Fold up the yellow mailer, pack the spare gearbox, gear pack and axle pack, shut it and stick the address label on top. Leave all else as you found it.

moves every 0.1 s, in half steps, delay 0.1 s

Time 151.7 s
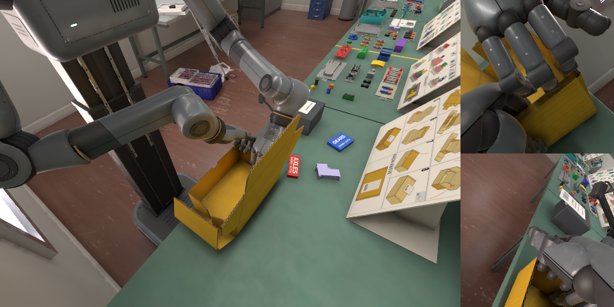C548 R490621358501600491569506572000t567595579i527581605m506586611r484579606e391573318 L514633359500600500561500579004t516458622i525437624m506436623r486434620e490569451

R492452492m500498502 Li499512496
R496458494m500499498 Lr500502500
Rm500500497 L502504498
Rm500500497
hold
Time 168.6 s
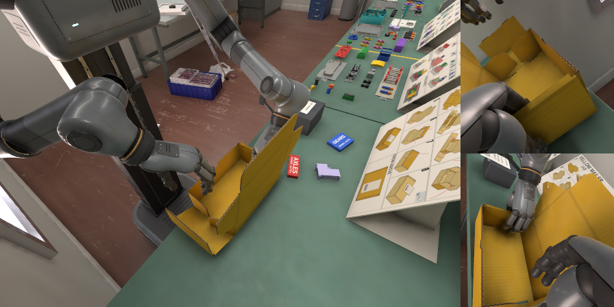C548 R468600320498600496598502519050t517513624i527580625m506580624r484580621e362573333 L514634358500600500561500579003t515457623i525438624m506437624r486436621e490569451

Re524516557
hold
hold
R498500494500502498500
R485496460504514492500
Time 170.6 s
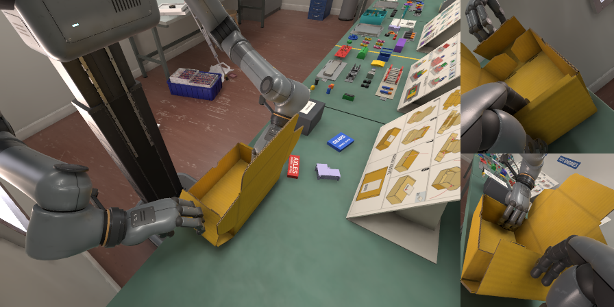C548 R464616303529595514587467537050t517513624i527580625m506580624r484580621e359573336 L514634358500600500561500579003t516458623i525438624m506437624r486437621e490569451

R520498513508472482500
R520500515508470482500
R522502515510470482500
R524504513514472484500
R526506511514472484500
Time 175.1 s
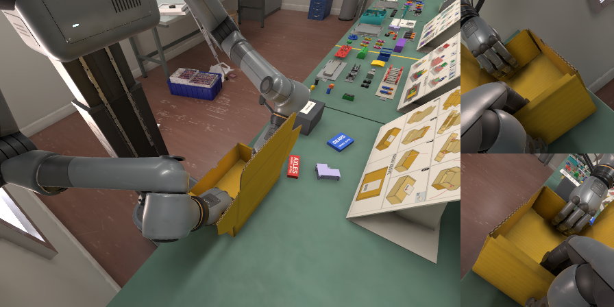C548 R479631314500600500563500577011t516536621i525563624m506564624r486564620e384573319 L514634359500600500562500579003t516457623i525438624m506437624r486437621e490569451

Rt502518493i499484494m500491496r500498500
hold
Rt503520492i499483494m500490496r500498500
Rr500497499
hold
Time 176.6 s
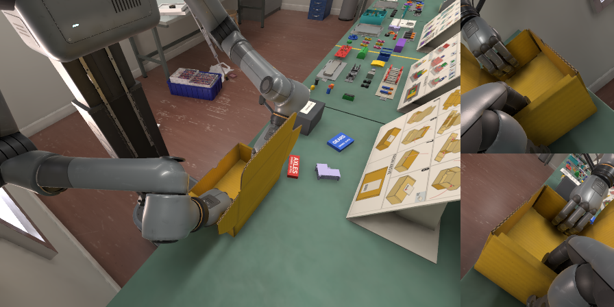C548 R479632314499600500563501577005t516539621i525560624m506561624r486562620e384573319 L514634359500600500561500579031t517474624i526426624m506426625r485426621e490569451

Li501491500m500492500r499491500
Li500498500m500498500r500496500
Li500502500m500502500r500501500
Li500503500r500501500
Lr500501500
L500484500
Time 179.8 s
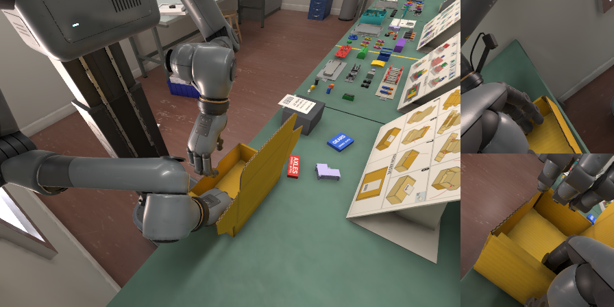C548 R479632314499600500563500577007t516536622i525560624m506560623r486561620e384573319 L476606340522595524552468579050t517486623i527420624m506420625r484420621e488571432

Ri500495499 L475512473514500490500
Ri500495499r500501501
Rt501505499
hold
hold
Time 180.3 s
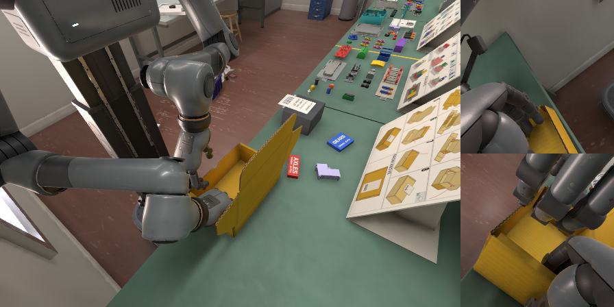C548 R479632314500600500563500577008t516535623i525559624m506560623r486562621e384573319 L473607337526592530550461577050t517486623i527420624m506420625r484420621e487570425

R500502500t501507498r500499500
Lt504498501i500496500m500499500
Lt529483499i502484499m500488502r500496501
Lt550461487i504463492m500462499r499485500
Lt548441469i505449479m500443487r496461494
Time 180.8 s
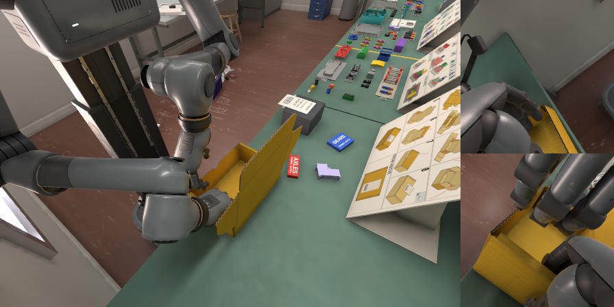C548 R479632314499600500563500577007t516536623i525559624m506559623r486561621e384573319 L473607337526592529550461577050t536478624i528409624m506412626r484417622e487570425

Lt519433456i504460478m500446478r495450484
Rt500507498r500499500 Lt490447463m500467479r496458478
Lt484471480i501493493r498481486
Lt491491495i500500499m500497496
Li498516509m500506504r500503502
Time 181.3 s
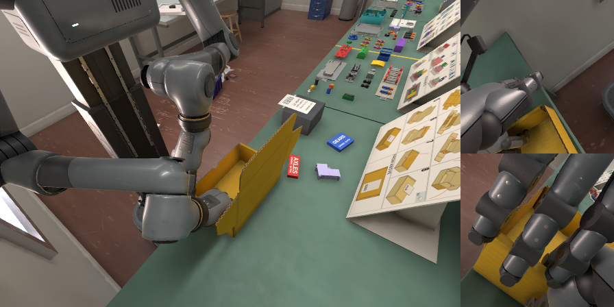C548 R479632314499600500563500577007t516536623i525559624m506559623r486560621e384573319 L473607337526592530550461577027t563400575i533361601m506351606r479362603e487571425

Lt502503502i496539512m500531513r502518510
Lt501503503i495546504m500552508r504538510
Lt502503503i497537494m500550497r504547502
Lt503503502i498518494m500528492r503538493
Li499507496
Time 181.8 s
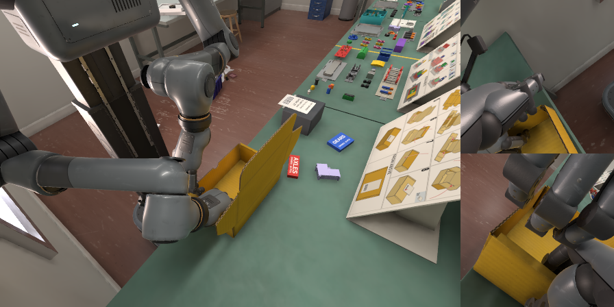C548 R479632314499600500563500577007t516536623i525559624m506559623r486560621e384573319 L473607337526592529550461577000t565403579i528415607m506408615r483408611e487570425

Lt502502500i500503498m500505497
Lt501501500m500503497
L500508500
L498520500e490506504
L498528498
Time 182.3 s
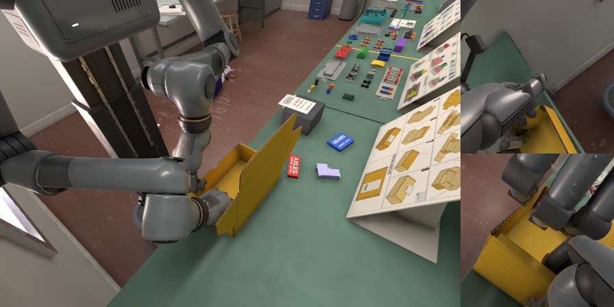C548 R479632314499600500563500577007t516536623i525559624m506559623r486560621e384573319 L473608337526592530550461577000t567405579i527419604m506415611r484421606e487571425

L496528498500502500500
L498522500
hold
Rm500497499r500499500 L500502500
hold
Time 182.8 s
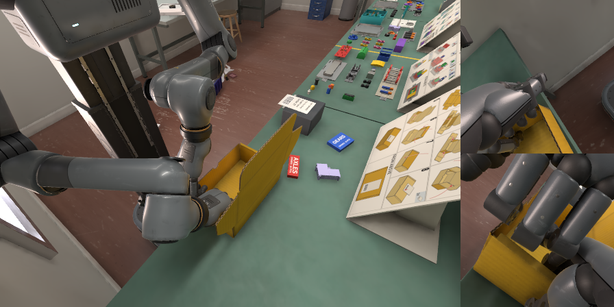C548 R479632314499600500563500577007t516536623i525559624m506559624r486560621e384573319 L472614337526592529551461577000t567405579i527419604m506415611r484421606e486571426

hold
Rt501513496i500492497m500495498r500498499
Rt502520492i499488495m500493497r500497499
Rr500497499
Ri499488496
Rt502518493r500497499
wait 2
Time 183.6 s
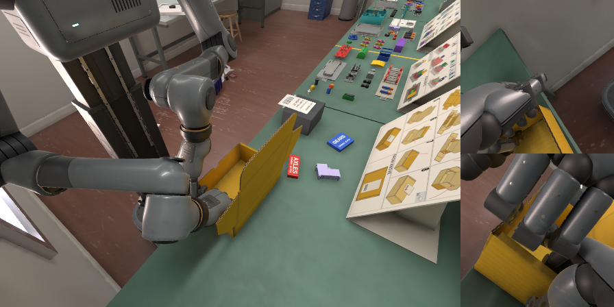C548 R479632314499600500563500577004t516538622i524558624m506558623r486559620e384573319 L472614336526592529551461577000t567405579i527419604m506415611r484421606e486571426

L500510502
L502518502
R500502500 L504518502
R500504500 L502516502
R500506500 L502518504
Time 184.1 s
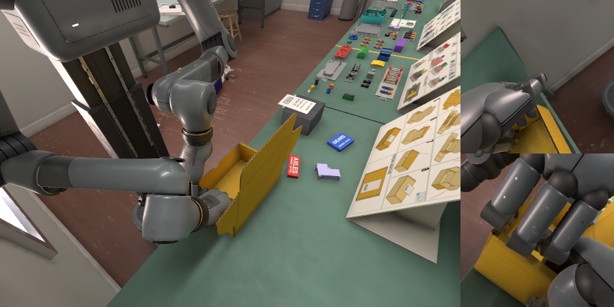C548 R479632314500600500563500577004t516538622i524558624m506558623r486559620e384573319 L473617337526592529551462577000t567405579i527419604m506416610r484421606e485572427

L504522504m500499501
R502508500 L506526506m500498502
R502510500 L506530508
Lm500495503
Lm500494504
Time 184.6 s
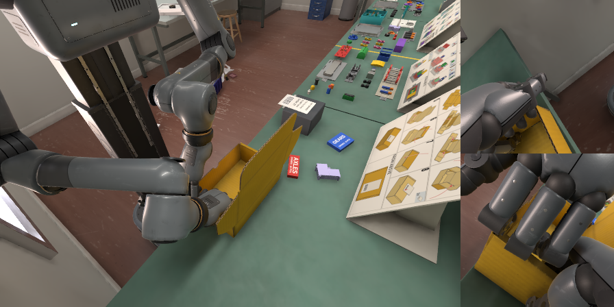C548 R479632314500600500563500577004t516538622i524558624m506558623r486559621e384573319 L472618336525593525551465578000t567405579i527419604m506420608r484421606e485572428

Lm500493504
Lm500492505
L506524508m500492505
Lm500491505
Rt503515494i500491496 Lm500491504
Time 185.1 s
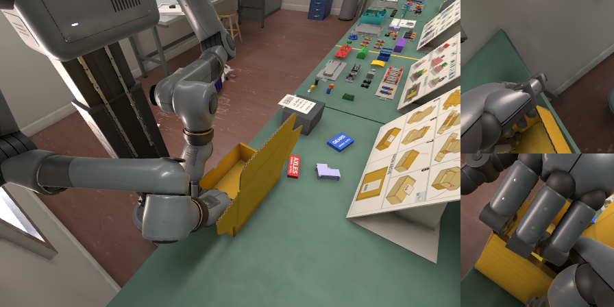C548 R479633314500600500563500577004t515538622i524558624m506559623r486559621e384573319 L472618336525594525551466579000t567405579i527419604m506419610r484421606e485572429

Rt503512496i500493497m500495498r500498499 L506528508m500491504
Rt503509498i500494498m500496499 L508532508m500490504
Rt502507498m500497499 L508536508
Rt502507499i500495499r500499500 L508538510m500489504
Rt502506498i500496499m500498499
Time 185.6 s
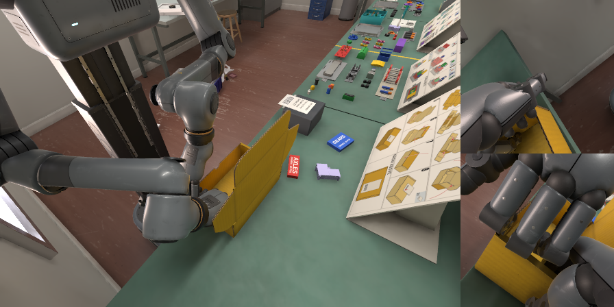C548 R479633314500600499563501577005t516536623i524558624m506558624r486558620e384573319 L472618336525594523552467579000t567405579i527419604m506418611r484421606e485572429

Lm500489504
Rt502506498i500497498m500499499 Lm500489504
R500504498i500497499
Lm500489504
Rm500499500
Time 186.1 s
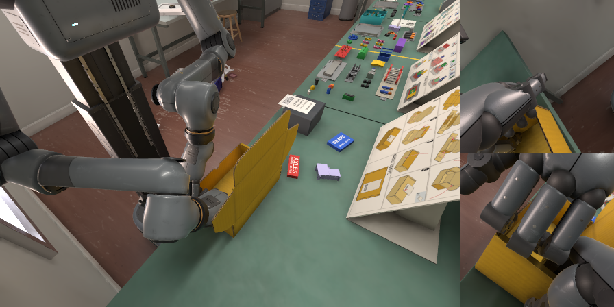C548 R479633314500600499563500577006t516536623i524558624m506559623r486558621e384573319 L473619337525594522552468579000t567405579i527419604m506417611r484421606e485572430

Lm500489504
L506524506m500489504
L504506504m500489504
L504488504512500498500
L504470504506500502500m500494501
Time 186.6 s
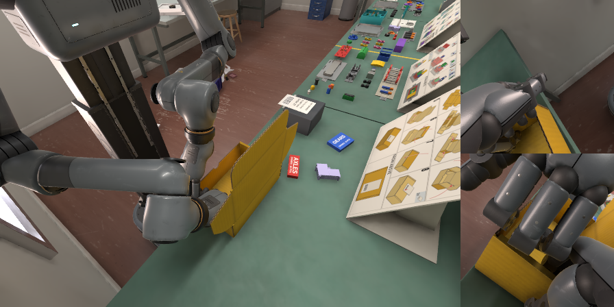C548 R479633314500600500563500577006t516536623i524558624m506558624r486558621e384573319 L473618337525594525552466578000t567405579i527419604m506410614r484421606e485572430

R500504500 L506456506496500506500m500502499
L508454510484500512500m500507497
Rt501505499 L508468510484500510500m500508497
L504486506
hold
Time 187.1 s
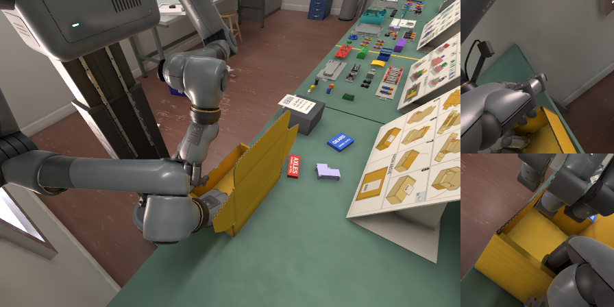C548 R479633314500600500563500577006t517535623i524558624m506558624r486558621e384573319 L474608339518597516554477581000t567405579i527419604m506414611r484421606e486572435

Rt501506499 L500502498
Rm500498500
hold
Rt500506498i500496499
Rt500507498m500498499
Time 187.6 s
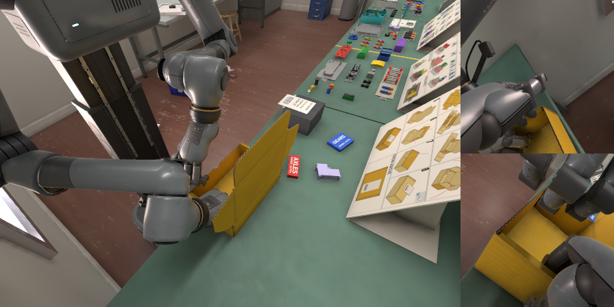C548 R479633314500600500563500577006t516536623i524558624m506558624r486558621e384573319 L474608339518597517554476581000t567405579i527419604m506415611r484421606e486572435

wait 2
Li500500501
Lt508511507i500497507m500499501
Lt511541526i501489516m500496504r500498504
Lt492571541i502477516m500486511r499487512
Lt452588536i502479509m500484511r498478514
Lt446565519i501490502m500485507r498479509
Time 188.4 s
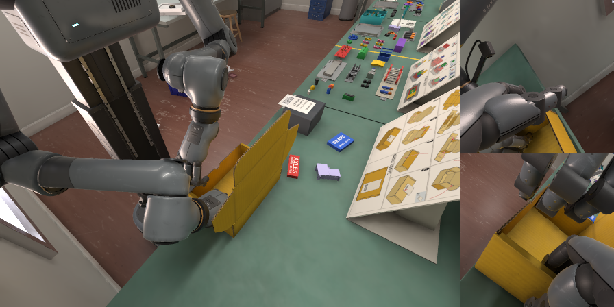C548 R479633314500600500563500577006t516536623i524558624m506558624r486558621e384573319 L474608339518597517554476581019t577443605i528405621m506409617r484416612e486572435

Lt458537502i500499501m500492503r499489503
Lt482518496i500500501m500496501r500496501
Lt491509497r500497500
Lr500498500
Re504506512
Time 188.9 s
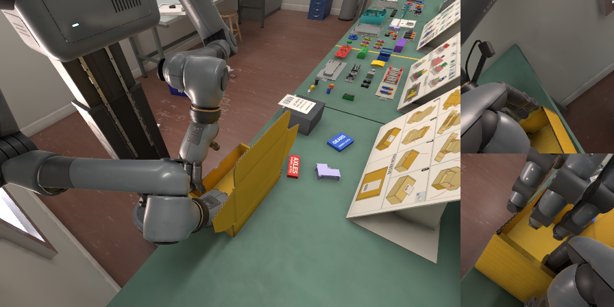C548 R479633314500600500563500577006t516536623i524558624m506558624r486558621e384573319 L474608339518597517554476581096t519512622i529395624m506393625r482394621e486572435

Re509514530
Re515516542
Re517514544
hold
hold
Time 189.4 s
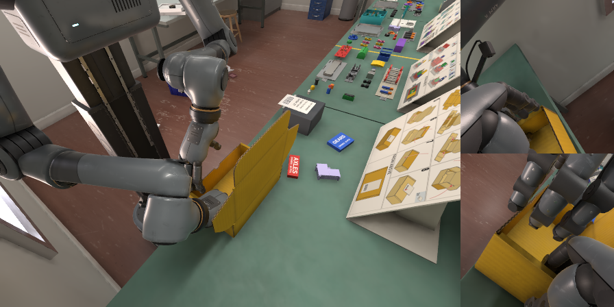C548 R479633314500600500563500577006t516536623i524558624m506558624r486558621e387576327 L474608339518597517554476581096t517513622i529396624m506393625r482393621e486572435

hold
L500500500
hold
hold
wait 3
Rt501509497i500495498m500497499 L520496501492488506500t500490502i500504501m500504500r500504500
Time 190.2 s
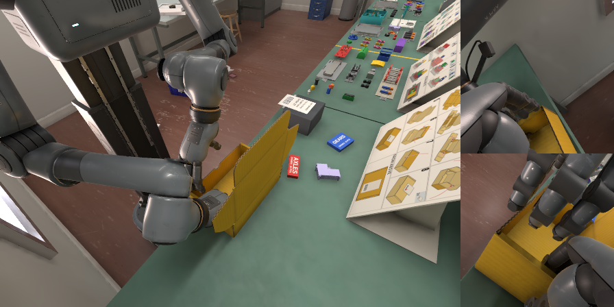C548 R479633314500600500563500577006t516536623i524558624m506558624r486558621e387576328 L474608339518597517554476581096t517513622i529396624m506393625r482393621e486572435

R500504496t502518493i499490496m500495498r500498499 L540490501486478510500t500484502i499510501m500510500r501510500
R496502484t503525490i499486494m500493497r500497499 L540492497486474510500t500484501i499510500m500512500r501512500
R491502470500498500500m500492497 L532498491488470506500t500489500i499508499m500512500r501511500
R487502462 L522502487490468506500t500489500i499508499m500512500r501512500
R485502462500498500500 L516504484492468506500t500493500i499511500m500512500r501512500
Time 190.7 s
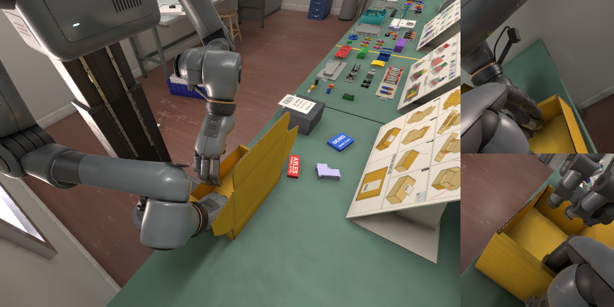C548 R479633311500600500563500578004t516538623i524558624m506558624r486558621e387576326 L482607338509599509538488592071t517495624i528408625m506406625r483406621e483573441

R487502464500496500500 L514504484492468504500i500499500m500499500r500505500
R489502464 L514504484492466504500t500490499i500502500m500500499r500503500
R493502478 L514504482494468504500t500499500i500502500m500503500r500502500
Re504502502 L516506484494468504500t499500500m500505500r500504500
R500502498 L516506484492468504500t500503500i500504500m500505500
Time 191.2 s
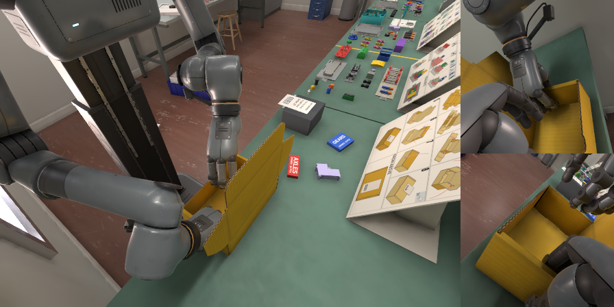C548 R476633302500600500561500579004t516538623i524558624m506558624r486558621e387574322 L486608334502600504508496600053t517484623i527415625m506414624r484417621e476576441

L514506486494470502500t500496500i500502500m500501500
L508502490496482502500t501486498i500507499m500503499
L502500496498494500500t500499500i500501500m500501500
Lt500505500i500501500m500502500
Li500499500
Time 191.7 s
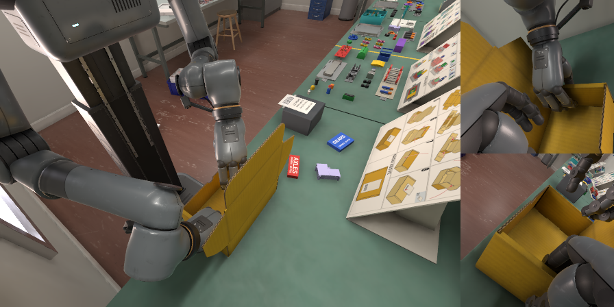C548 R475633302500600500561500579004t516538623i524558624m506558624r486558621e388575322 L489609330500600499487501599041t517478623i526422624m506419624r484420621e470578440

Rt502518493i499489496m500494497 L500506500
Rt501506498i500496499m500498499r500499500 L502536500t500502500
Rt500499500i500501500m500501500r500501500 L502568500
Rt500499500i500501500m500501500r500501500 L504582500
R500498500t500499500i500502500m500502500r500502500 L504580498500502500500
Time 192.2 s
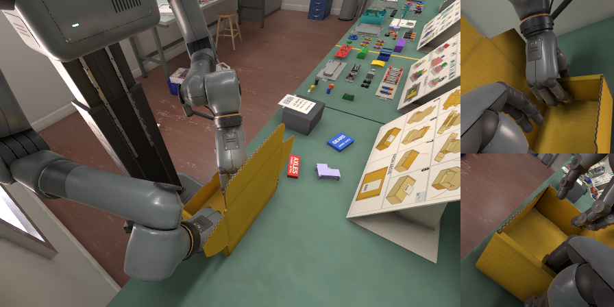C548 R475633302500600500561500579006t516536623i525559625m506559624r486559621e388575322 L489616330500600499488501599049t517486623i527421625m506420624r484420621e469578441

R500472500t500498500i500502500m500502500r500503500 L502574498
R500440502t500494500i501506500m500505500r499506500 L502560500
R498414506t500487500i501511500m500510500r499510500 L500548502
R492402508500502500500t501484500i501515500m500515500r499513500 L500536502
R474418493502514500500t501484500i501514500m500515500r499514500 L500520500
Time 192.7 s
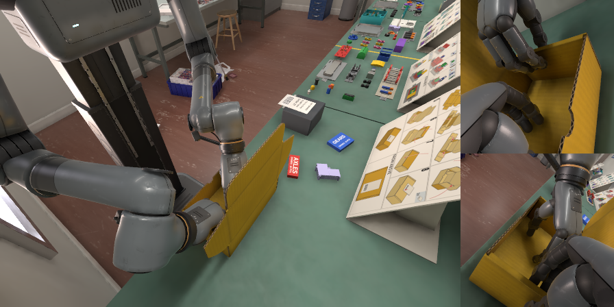C548 R475621302500600500561500579020t516529623i525566625m506565624r486566621e386574321 L490635330500600500489500599049t517486623i527421625m506420624r484420621e468578440

R457444477504528500500e464506517
R447472465506534500500m500504500e455508527
R445490460508536500500e453504529 Lt500498501i500499500
R443496458506536500500e455502531
R445498458506536500500 Lt501497501m500500501
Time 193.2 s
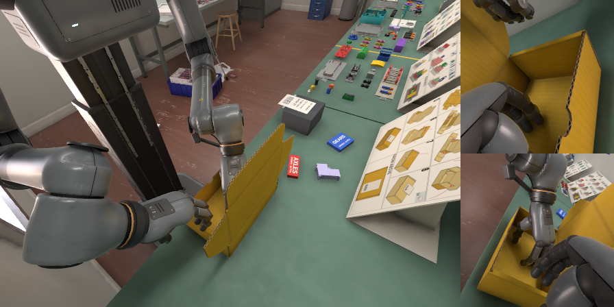C548 R463607297501600503579497561050t517514623i527580625m506580624r484580621e375575326 L490635330500600500488500599051t516488623i526421624m506420624r484420621e469578440

R459498455506538500500
R483498448506536500500
R526498439506532500500 Lt501496500
R564498430506530500500
R582498428506528500500
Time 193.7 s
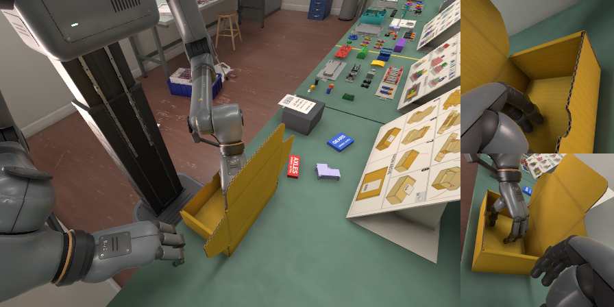C548 R457606283504600509595494531050t517513623i527580625m506580624r484580621e372575329 L489635330500600500489500599051t516488624i527420624m506420625r484420621e469578439

R580498432504526500500 Lt502496500m500499500
R551498459 Lt502495500m500499500
R520500487500504500500
hold
R500502498 Lt502494500
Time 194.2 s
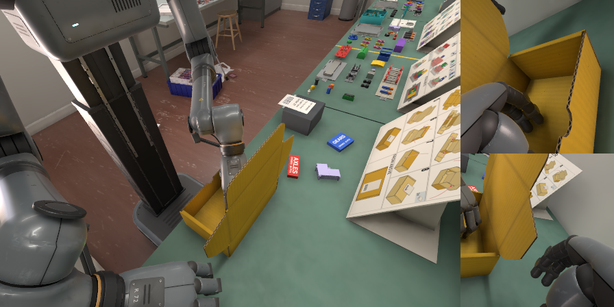C548 R472606271505599512599493514050t517513623i527580625m506580624r484580621e385574320 L490635330500600500489500599051t517488623i527420624m506420624r484420621e469578440

R502502498
R514502508 L500518502
R525502519500498500500e516506512
R529502523 L500518504
R527502525 Lt502494501
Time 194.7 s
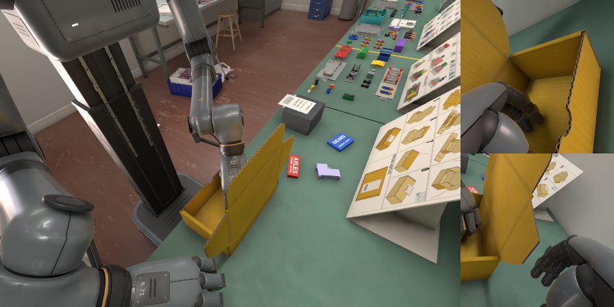C548 R474606273505599511599493514050t517513623i527580625m506580624r484580621e387574321 L490635330500600500489500599051t517488623i527420624m506420624r484420621e469578439

R521500523
R513502522
R491502524500502498500 Lt502494500
R469502529500506494500 Lm500501500
R463504533502512490500
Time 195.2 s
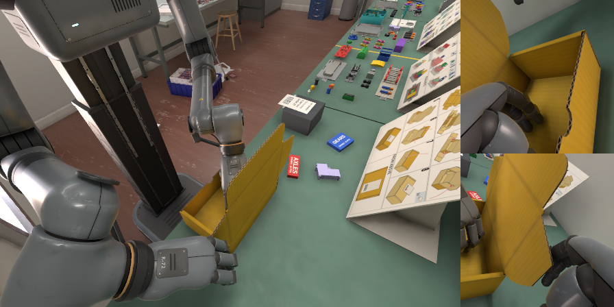C548 R477606280506599511599493514050t517513623i527580625m506580624r484580621e387576326 L490635330500600501489499599050t517487624i527420624m506419625r484420621e469578439

R465506537502514490500e444508554
R475504543500514490500e439502546
R487504550500514492500e441498540 Lt502493499
R498502554502514494500i500499500e455496535
R511500552502514498500e475498533
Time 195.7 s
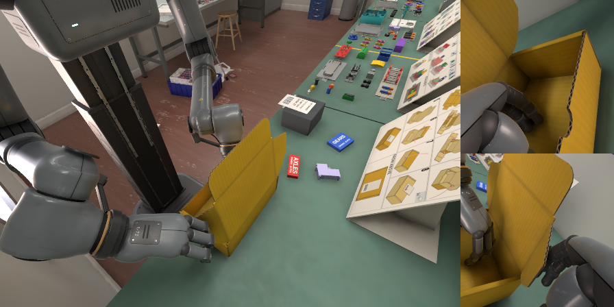C548 R469607292517598509599483499050t517513623i527580625m506580624r484580621e370577341 L490635330500600500489500599051t517488624i527420624m506420624r484420621e469578440

R525500549502514500500e489500526
R533502545502514500500e496500514 Lt502492500m500500501
R531502533500510500500e498500506
R519502521500506500500e498500500 Lt502492500
R494502508500496500500i500502500e480496493 Lt502492500
